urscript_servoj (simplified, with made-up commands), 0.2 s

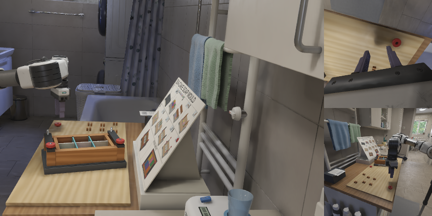R joints 37 101 -84 133 -78 87 70, 537 179 92, 0 0 -100, -45 89 0, 45. Torso joints 616. Camera 760 -1424 552, 14 96 -25, 99 -13 7
servoj([0.6391, 1.7675, -1.4691, 2.3202, -1.3590, 1.5143, 1.2183])
rq_move(151)
set_torso([0.616])

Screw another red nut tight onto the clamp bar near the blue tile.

servoj([0.5114, 1.7376, -1.5150, 2.2934, -1.4154, 1.5046, 1.0600])
set_torso([0.617])
